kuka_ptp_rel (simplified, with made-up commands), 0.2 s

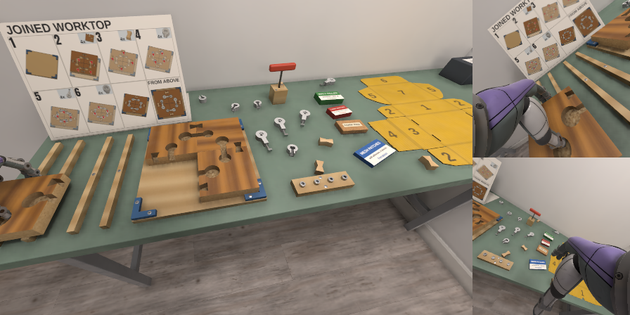R joints 118 117 -38 127 107 -93 26, 277 -417 283, 0 0 -100, 99 -17 0, 96, tips 15 -12 123, 21 106 124, 4 106 125, -13 107 122. L joints 110 94 -84 118 70 -51 30, 463 397 43, 0 0 -100, -100 2 0, 76, tips 15 -3 124, 24 -94 125, 6 -94 125, -10 -41 59. Torso joints 352. Base. Head -11 49. Camera 185 -15 379, 65 -13 -75, -19 -98 0

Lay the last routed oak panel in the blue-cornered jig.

L: PTP_REL {A1 0.19, A2 0.05, A3 0.31, A4 0.05, A5 0.35, A6 -0.41, A7 -0.19}
L: GRIP(60.9)
L: SET_ring({ring_x 0.0, ring_y -0.4, ring_z -1.3})
